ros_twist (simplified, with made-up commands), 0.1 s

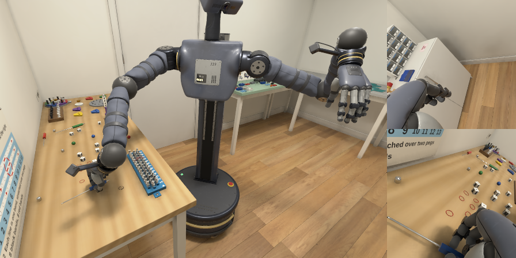R 631 -291 16, 10 -13 -99, -51 -86 6, 1, tips 18 34 106, 19 57 108, 7 44 66, -10 42 58, -21 41 53. L 390 459 320, 0 0 -100, -100 0 0, 96, tips 15 12 123, 21 -106 124, 4 -106 125, -13 -107 122, -28 -104 102. Base. Camera 1032 164 530, -86 -21 -47, -25 97 3

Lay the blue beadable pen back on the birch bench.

right_twist: {linear: {x: 0.007, y: -0.003, z: -0.045}, angular: {x: -0.01, y: -0.05, z: -0.17}}
right_gripper: {position: 0.000}
right_thumb: {thumb_x: 0.000, thumb_y: 0.000, thumb_z: 0.000}
right_index: {index_x: 0.004, index_y: -0.009, index_z: -0.009}
right_middle: {middle_x: 0.000, middle_y: 0.000, middle_z: 0.000}
right_ring: {ring_x: 0.000, ring_y: 0.000, ring_z: 0.000}
right_little: {little_x: 0.000, little_y: 0.000, little_z: 0.000}
left_twist: {linear: {x: 0.000, y: 0.000, z: 0.000}, angular: {x: 0.00, y: 0.00, z: 0.00}}
left_gripper: {position: 0.096}
left_thumb: {thumb_x: 0.000, thumb_y: 0.000, thumb_z: 0.000}
left_index: {index_x: 0.000, index_y: 0.000, index_z: 0.000}
left_middle: {middle_x: 0.000, middle_y: 0.000, middle_z: 0.000}
left_ring: {ring_x: 0.000, ring_y: 0.000, ring_z: 0.000}
left_little: {little_x: 0.000, little_y: 0.000, little_z: 0.000}
cmd_vel: {linear: {x: 0.000, y: 0.000}, angular: {z: 0.00}}
